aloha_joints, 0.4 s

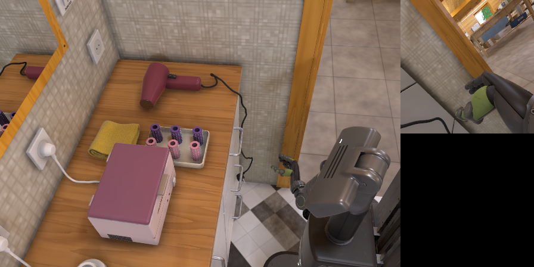R joints 112 132 0 104 -62 80 52, 189 -487 460, 89 -43 -12, -44 -90 0, 48, tips 16 18 113, 25 82 114, 6 82 114, -11 83 111, -28 83 97. Torso joints 454. Camera 248 425 1794, 17 -60 -78, -98 -18 -8
[1.963, 2.307, 0.008, 1.809, -1.090, 1.402, 0.910, 0.57, 0.016, 0.018, 0.113, 0.025, 0.082, 0.114, 0.006, 0.082, 0.114, -0.011, 0.083, 0.111, -0.028, 0.083, 0.097, 0.454]

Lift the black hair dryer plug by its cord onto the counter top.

[1.922, 2.300, 0.040, 1.845, -1.081, 1.407, 0.903, 0.58, 0.016, 0.018, 0.113, 0.025, 0.083, 0.114, 0.006, 0.082, 0.114, -0.011, 0.083, 0.111, -0.028, 0.084, 0.097, 0.422]
